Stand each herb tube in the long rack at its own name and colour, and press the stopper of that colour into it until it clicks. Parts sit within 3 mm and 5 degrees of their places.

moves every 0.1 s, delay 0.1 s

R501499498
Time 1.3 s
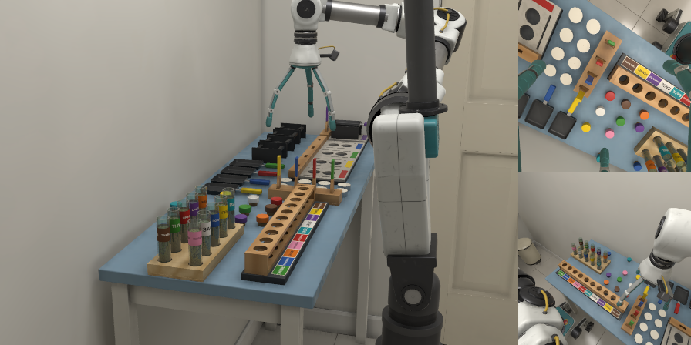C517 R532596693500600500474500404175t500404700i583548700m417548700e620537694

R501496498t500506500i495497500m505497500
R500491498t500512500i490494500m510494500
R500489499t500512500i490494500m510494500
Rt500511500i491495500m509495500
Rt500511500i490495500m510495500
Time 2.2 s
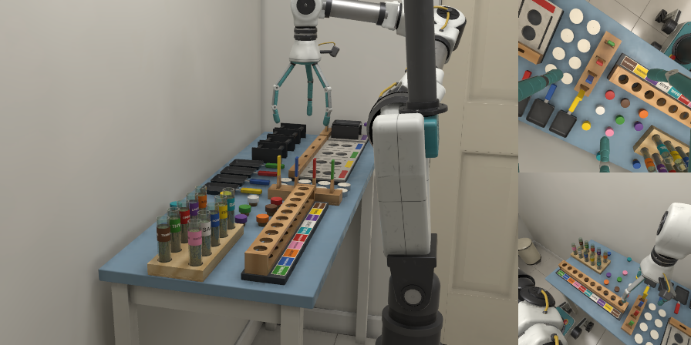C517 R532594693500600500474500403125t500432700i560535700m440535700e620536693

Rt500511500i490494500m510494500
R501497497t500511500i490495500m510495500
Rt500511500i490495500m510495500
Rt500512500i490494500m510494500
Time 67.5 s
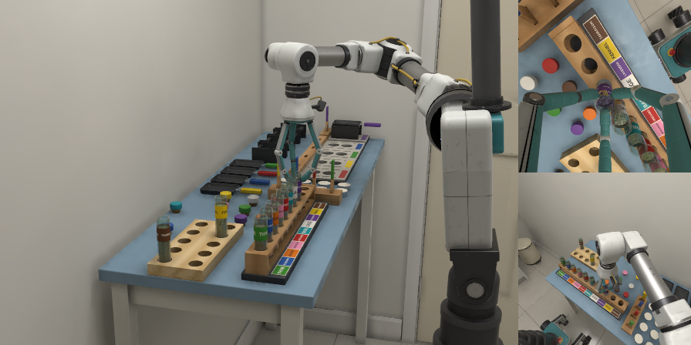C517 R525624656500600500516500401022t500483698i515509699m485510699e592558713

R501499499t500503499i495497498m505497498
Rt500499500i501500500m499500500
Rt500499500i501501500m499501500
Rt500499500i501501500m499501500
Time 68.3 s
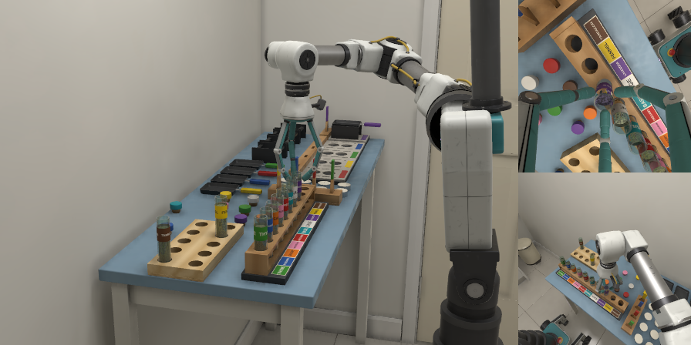C517 R524620656500600500516500401043t500472699i524514699m476515699e592556713

R475469477500499500500i505503501e470480487
R462477466500498500500e454479480
R453486459500497500500t500499500e445481474
R449494455
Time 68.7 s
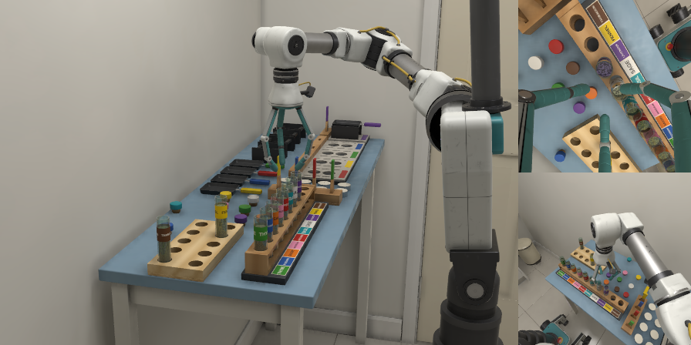C517 R511613645500600500519500402049t500469699i527516700m473516700e577549706

R448498454500498500500
R447500454500498500500
R448502454500498501500
R449506455500498501500
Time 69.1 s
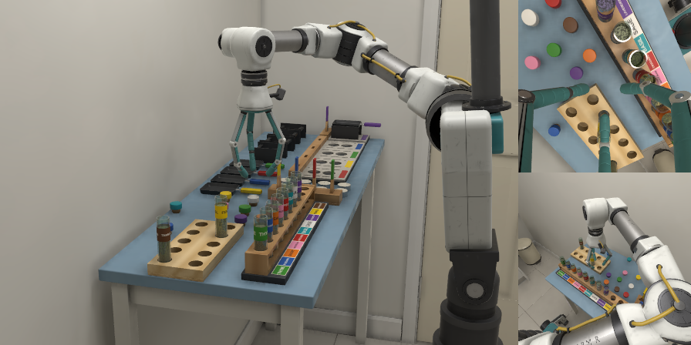C517 R495613631501600500521500402050t500469699i527516700m473516700e557545693

R452510457500498501500
R463514467500497501500
R476516478e480506482
R489511489
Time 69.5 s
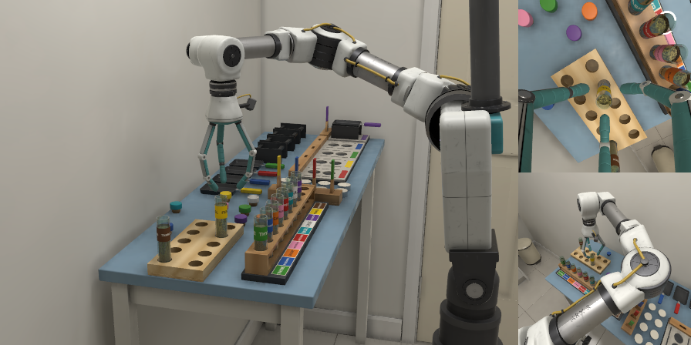C517 R481618619501600501523500403050t500469699i527516700m473516700e544546681

hold
hold
R501500499
hold
hold
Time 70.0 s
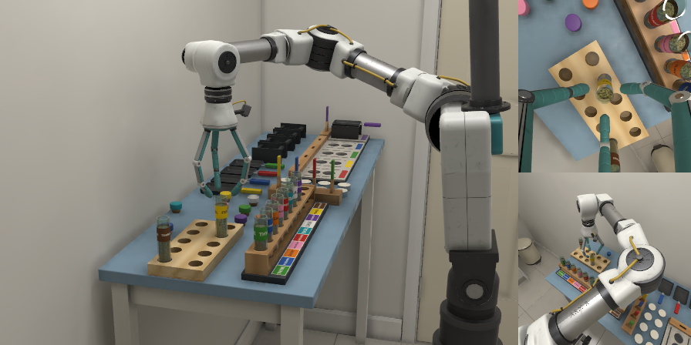C517 R480619618500600500524500403050t500469699i527516700m473516700e543547680

hold
R501511499t500503500i497498500m503498500
R501521499t500508500i492495500m508495500
R501522499t500512500i489493500m511494500
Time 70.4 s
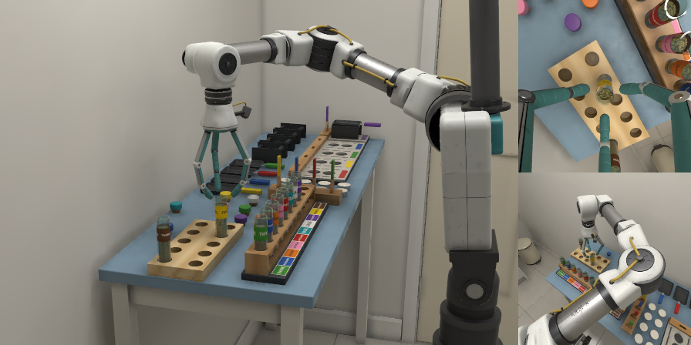C517 R480622618500600500524500403042t500473699i524514700m477514700e543548681

R501514499t500507500i495497500m505497500
R501505498t500505499i493496498m507496498
Rt500502500i498499500m502499500
Rt500503500i495497499m504497499
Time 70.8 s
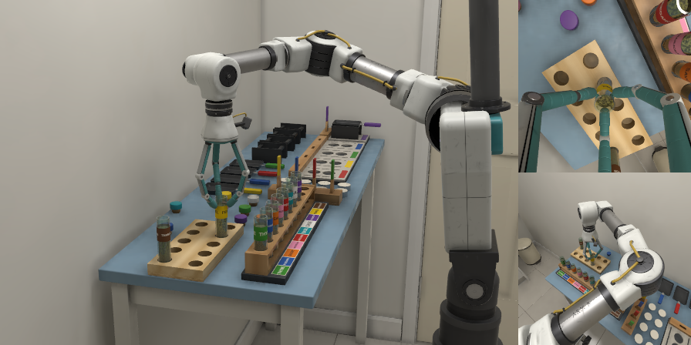C517 R480626618500600500524500403025t500481699i516510700m484510699e542550681

R500497499t500509497i488493496m512493496
R501489499t500515495i480489492m520489492
R501477499t500516494i480488491m521488491
R503459500t500514495m520488492
R506444503
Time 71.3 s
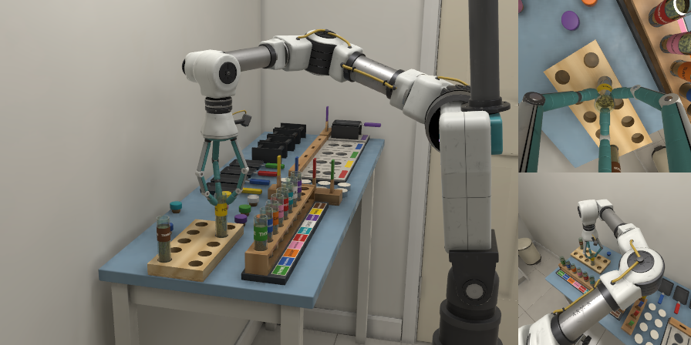C517 R480620618500600500524500403022t500483698i515509699m485509699e543547681

R514438511
R523439521
R533449532500501500500e536482525
R540458539e543487531
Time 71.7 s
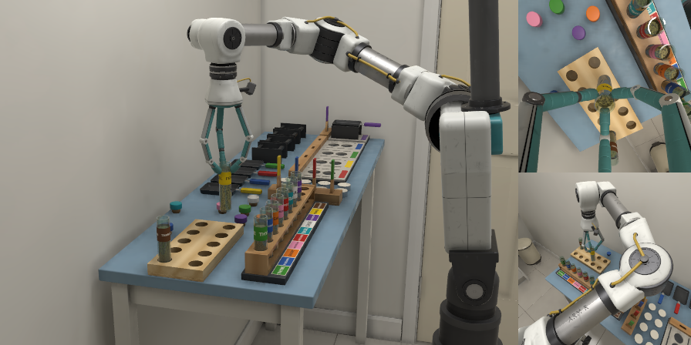C517 R485602623500600500524500403022t500483698i515508699m485509699e551539685

R546469543500501500500
R549477546
R550484548500501499500
R550488548
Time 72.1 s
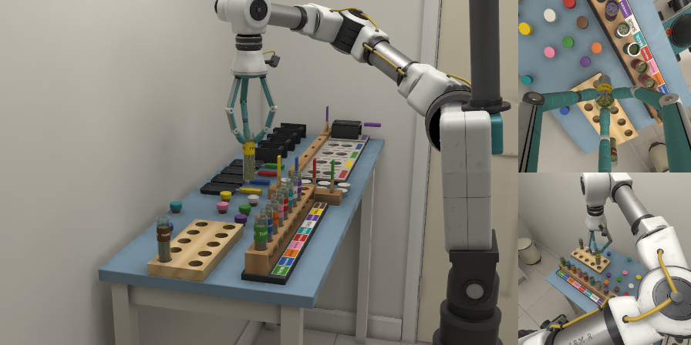C517 R500592639499600500523500403022t500483698i515508699m485509699e568539698

R551492548500502499500
R551495548i480490492
R549501546e557521526
R544509542501501499500
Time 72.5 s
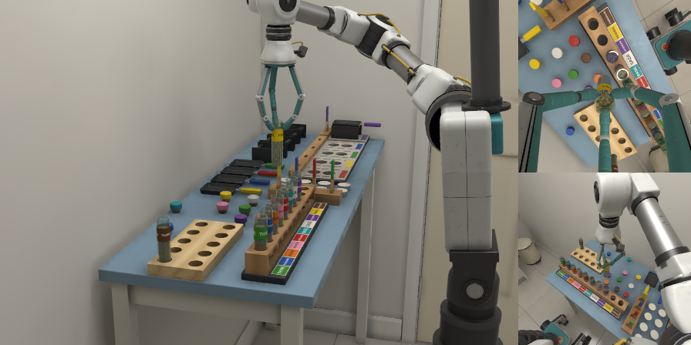C517 R517589656499600499521499402022t500483698i515509699m485509699e587545709

R532528530501501499500
R520544518
R509547507
R504538501500501500500
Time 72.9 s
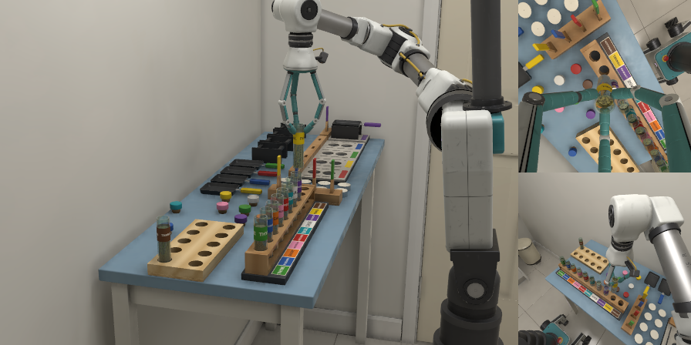C517 R528600667500600500520500402022t500483698i514509699m485509699e599554714

R502521499
hold
hold
R500499498
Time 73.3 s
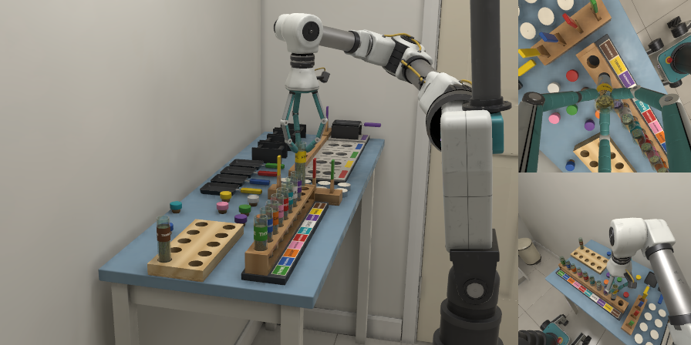C517 R528608667500600500519500402022t500483698i514509699m485509699e600556715

hold
hold
R500503498
R500508498
R501512499
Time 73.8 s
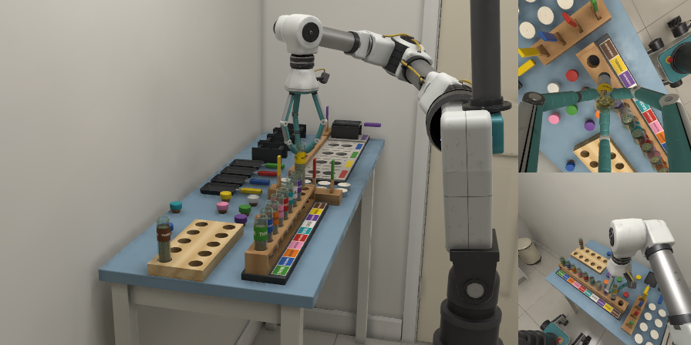C517 R528610667500600500519500402022t500483698i514509699m485509699e600557715

R501514499
R501519499
R501524499e505507501
R501526499
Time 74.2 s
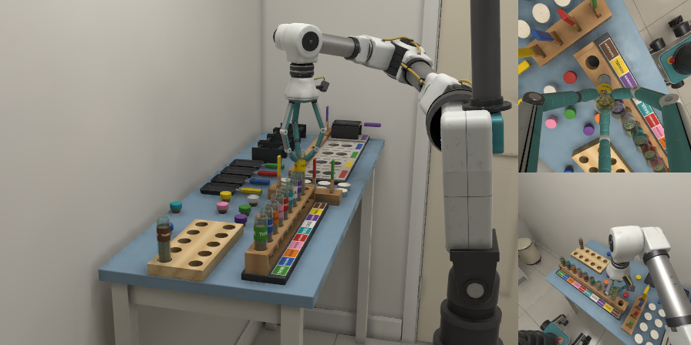C517 R528616667500600500519500402022t500483698i514509699m485509699e601559715

R501523498t500513496i481488492m521488491
R501518498
R500512499
R500506499
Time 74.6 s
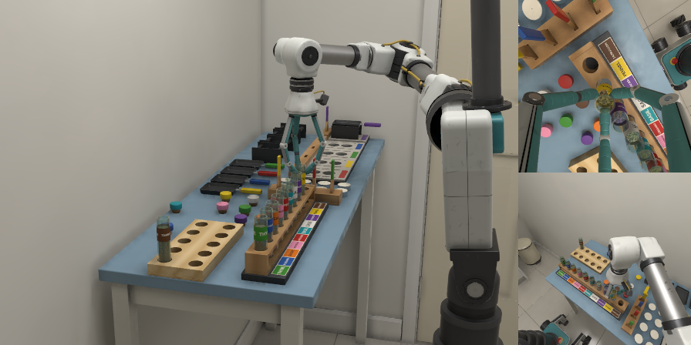C517 R528623667500600500519500402022t500483698i515508699m485509699e602561716

hold
hold
hold
Rt500507498i490495496m510494496
R501498498t500501500i500500501m500500501
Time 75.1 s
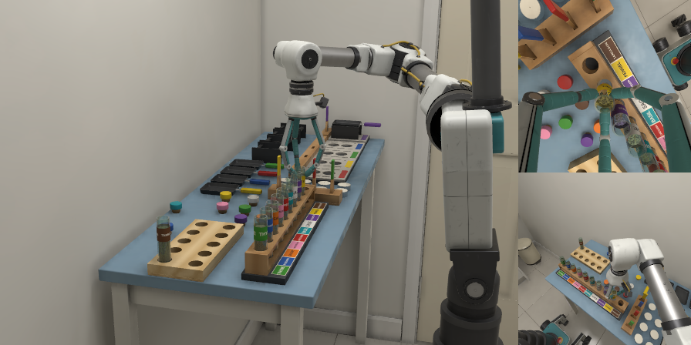C517 R528624667500600500519500402022t500482698i515508699m485509699e602561716

Rt500499500i501500500m499500500
Rt500498500i501500500m499501500
Ri501501499m499501499
R501497499t500498500i502501500m498501500
R501490499t500491500i508505500m492504500
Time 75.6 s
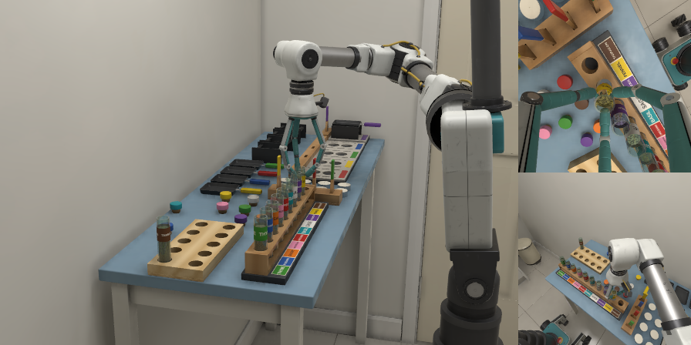C517 R528624667500600500519500402027t500480699i517510699m483510699e602561716

R499481497t500490500i509505500m491505500
R490472488501500500500i507504500m493504500
R480469477t500497500
R468475464t500499501e455476486
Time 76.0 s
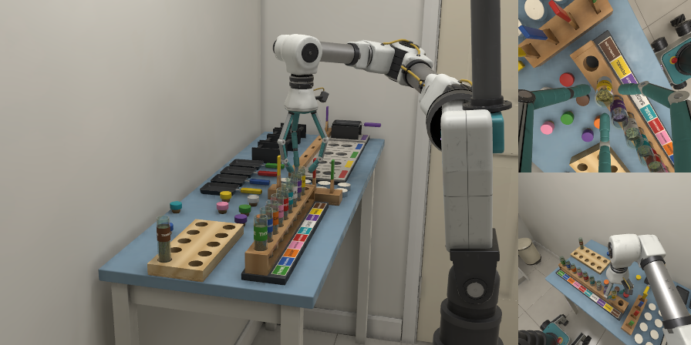C517 R527617665500600500519500402048t500470699i526515699m474515699e597557714

R461485456500499499500e448476482
R457494452m499500500
R456497450
R456499450500499501500
